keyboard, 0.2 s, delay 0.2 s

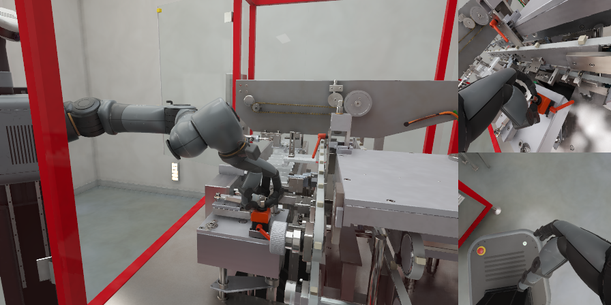R -760 875 682, 43 69 58, -3 65 -76, 96, tips 17 -13 122, 29 106 124, 6 107 125, -18 107 121. L 70 259 589, 1 100 0, -75 1 -66, 7, tips 14 -30 108, 25 -62 109, 6 -45 64, -14 -43 57. Camera 1356, 0 23 97, 100 -1 0

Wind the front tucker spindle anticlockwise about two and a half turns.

L> d2 s1 e14 z6 thumb -1 4 0 index 0 -3 0
